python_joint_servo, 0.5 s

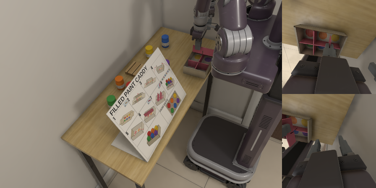R joints 17 44 -6 143 37 0 -81, 313 -266 145, -1 0 -100, 47 -88 -1, 62. L joints -51 35 37 88 0 19 56, 296 -107 100, 0 0 -100, 8 -100 0, 2. Torso joints 778. Base. Camera -81 922 969, 41 -51 -75, -84 -53 -10
right.servo_j([0.292, 0.767, -0.113, 2.501, 0.639, -0.003, -1.419])
right.gripper.move(0.062)
left.servo_j([-0.896, 0.613, 0.643, 1.544, -0.002, 0.340, 0.978])
left.gripper.move(0.002)
torso.move(0.778)
base.move(0.000, 0.000, 0.000)

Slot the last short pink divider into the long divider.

right.servo_j([0.292, 0.758, -0.096, 2.492, 0.637, -0.003, -1.418])
left.servo_j([-0.888, 0.629, 0.650, 1.536, 0.015, 0.320, 0.953])
left.gripper.move(0.000)
